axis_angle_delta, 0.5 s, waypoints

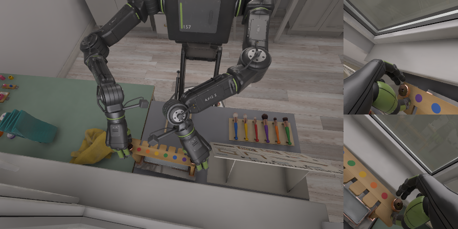R 633 -190 217, 0 -1 -100, 98 18 0, 36, tips 15 21 124, 24 72 125, 7 72 125, -10 41 66, -21 39 60. L 641 61 214, 0 0 -100, -65 -76 0, 35, tips 15 -22 125, 24 -72 125, 7 -72 125, -9 -40 66, -22 -39 60. Base. Camera 819 71 871, -46 -17 -87, -20 98 -8

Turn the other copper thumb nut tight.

right position: 0.0 0.0 0.2; rotation: 0.01 0.01 1.00 4.0; gripper: 3.1; thumb: 0.1 0.2 0.0; index: 0.0 0.0 0.1; middle: 0.0 -0.1 -0.1; ring: 0.0 -0.1 0.0; little: 0.0 0.0 -0.1
left position: 0.0 -0.2 -0.2; rotation: -1.00 0.06 0.02 0.4; gripper: 2.4; thumb: 0.0 -0.7 0.0; index: 0.0 0.5 0.0; middle: 0.0 0.6 0.0; little: 0.0 0.0 0.0
